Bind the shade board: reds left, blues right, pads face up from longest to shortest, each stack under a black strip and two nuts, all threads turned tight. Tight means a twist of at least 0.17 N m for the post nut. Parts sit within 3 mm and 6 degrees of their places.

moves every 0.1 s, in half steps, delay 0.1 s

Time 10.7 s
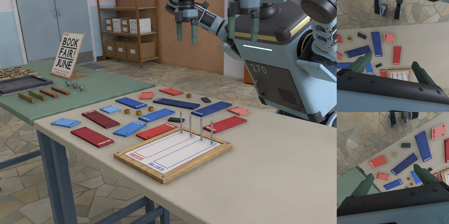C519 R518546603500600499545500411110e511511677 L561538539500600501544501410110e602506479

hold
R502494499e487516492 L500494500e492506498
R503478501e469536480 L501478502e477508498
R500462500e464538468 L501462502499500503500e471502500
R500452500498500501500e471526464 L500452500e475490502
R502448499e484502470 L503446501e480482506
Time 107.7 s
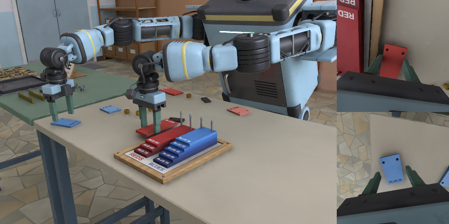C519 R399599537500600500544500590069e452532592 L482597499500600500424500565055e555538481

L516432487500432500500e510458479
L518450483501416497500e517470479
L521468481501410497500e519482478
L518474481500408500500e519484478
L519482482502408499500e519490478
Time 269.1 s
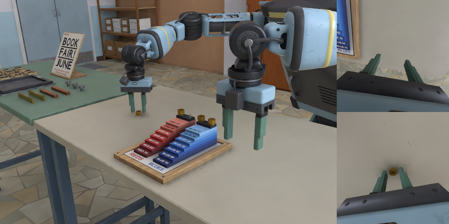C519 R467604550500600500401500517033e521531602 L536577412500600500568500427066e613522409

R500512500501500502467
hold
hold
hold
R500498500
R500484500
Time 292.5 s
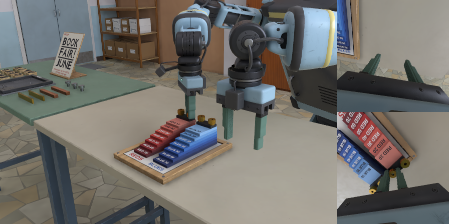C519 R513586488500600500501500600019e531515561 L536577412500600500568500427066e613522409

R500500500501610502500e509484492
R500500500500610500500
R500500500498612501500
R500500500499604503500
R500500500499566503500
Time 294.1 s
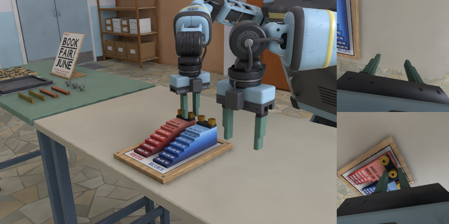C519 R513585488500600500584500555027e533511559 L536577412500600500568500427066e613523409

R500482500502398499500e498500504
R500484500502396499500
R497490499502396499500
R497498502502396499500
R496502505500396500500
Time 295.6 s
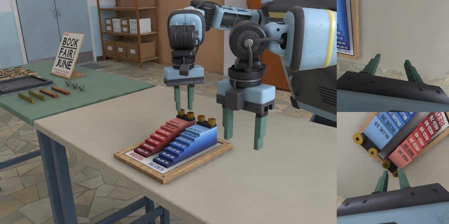C519 R508582493500600500409500459027e528519567 L536577412500600500568500427066e613522409

R492500510502396499500
R494500509500396500500
R496500505499396498500
R496500505502394499500
R497502502502394499500
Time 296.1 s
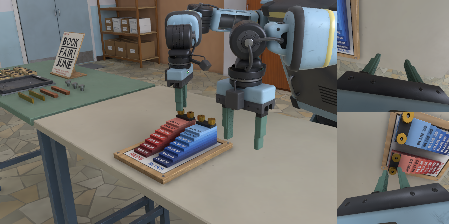C519 R506582495500600500484500401027e527522569 L536577412500600500568500427066e613522409

R498508501502394499500
R500516500502396499500e500508500
R500518500502396499500
R502518499499402498500
R500512500499440498500
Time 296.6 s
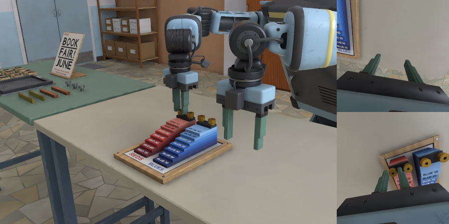C519 R506586495500600500577500436027e526525569 L536577412500600500568500427066e613522409

R500504500500478500500
R500500500
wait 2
R500500500
hold
R500502500
hold
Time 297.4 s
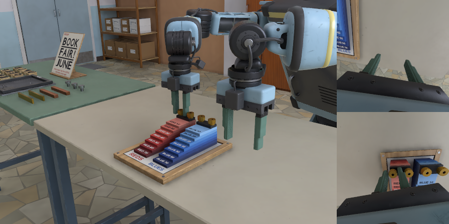C519 R506586495500600500579500439027e526526569 L536577412500600500568500427066e613522409

hold
hold
R500500500500500500474
hold
hold
hold
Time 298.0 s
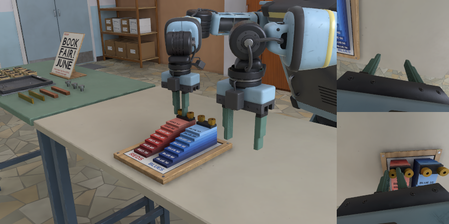C519 R506586495500600500579500439019e526526569 L536577412500600500568500427066e613522409

R500500500500524500500
R500500500500568500500
R500500500500596500500
R500500500501606502500
R500500500499606503500e501488494
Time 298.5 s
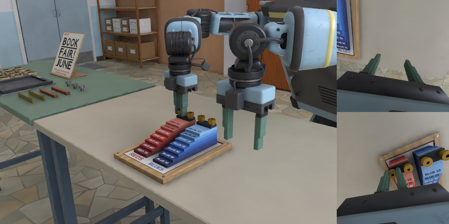C519 R506586495500600500537500407019e526525569 L536577412500600500568500427066e613522409

R500498500499606503500
R500498500499606503500
R500498500499608503500
R500498500499608503500
R499498498499608503500e503488498
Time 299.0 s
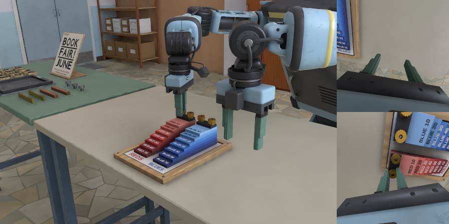C519 R506586495500600500434500425019e527523569 L536577412500600500568500427066e613522409

R499498498499608503500
R499498498499608503500
R499498498499606503500
R499498498499606503500e503486498
R499498498499608503500
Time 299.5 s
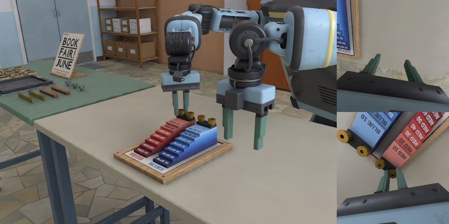C519 R506586495501600500400501507019e527521568 L536577412500600500568500427066e613522409

R499498498499608503500
R499498498499608503500
R499498498499608503500
R500498500501606504500e506478498
R500498500499608503500
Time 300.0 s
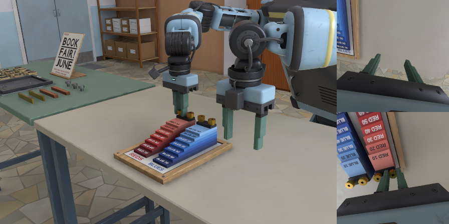C519 R506586495500600500452500588021e528517567 L536577412500600500568500427066e613522409

R500498500499608503500
R500498500500608500500
R500498500500608500500
R500498500498608501500
R500498500498584501500
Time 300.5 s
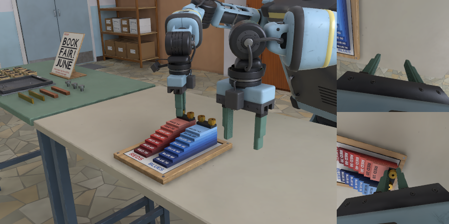C519 R506586495500600500549500587020e529514567 L536577412500600500568500427066e613522409

R500500500500540500500
hold
hold
R499500498500546500500
R499500498500582500500e508484487
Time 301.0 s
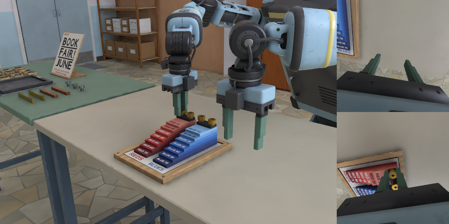C519 R506586495500600500573500568019e529513566 L536577412500600500568500427066e613522409

R501500497500562500500
hold
R499498498500506500500
hold
hold
